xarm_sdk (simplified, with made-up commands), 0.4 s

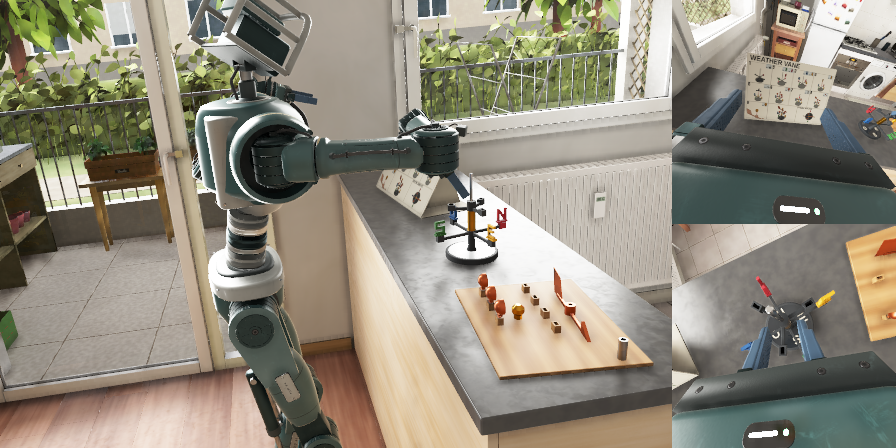R 521 -60 181, 52 -12 -84, -25 -97 -1, 37. L 275 555 371, 95 -7 -29, -7 -100 0, 110. Base. Camera -75 -1347 612, 19 92 -33, 97 -23 -9
right.set_servo_cartesian([520.5, -60.3, 180.8, -179.3, -32.6, -14.5])
right.set_gripper_position(284)
left.set_servo_cartesian([274.6, 554.7, 370.6, -179.1, -73.1, -4.9])
left.set_gripper_position(850)
base.move(0.0, 0.0, 0.0)

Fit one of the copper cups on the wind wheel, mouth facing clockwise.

right.set_servo_cartesian([505.2, -98.1, 187.4, -179.7, -27.0, 0.3])
left.set_servo_cartesian([274.6, 554.4, 370.9, -179.0, -73.1, -5.0])
